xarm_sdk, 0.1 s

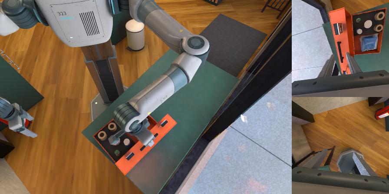R 422 -397 183, 0 0 -100, -97 -26 0, 100. L 668 198 353, 3 22 -97, -85 -51 -14, 45. Base. Camera 881 159 1103, -48 9 -87, 20 98 -1
right.set_servo_cartesian([422.1, -397.3, 182.9, 179.7, 0.0, -74.9])
right.set_gripper_position(662)
left.set_servo_cartesian([667.9, 198.2, 353.1, -171.8, 10.1, -57.4])
left.set_gripper_position(299)
base.move(0.0, 0.0, 0.0)

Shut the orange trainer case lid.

right.set_servo_cartesian([422.2, -397.3, 182.9, 179.7, 0.0, -74.9])
left.set_servo_cartesian([668.0, 200.0, 345.3, -171.8, 10.1, -57.4])
base.move(-0.1, -0.1, 0.0)
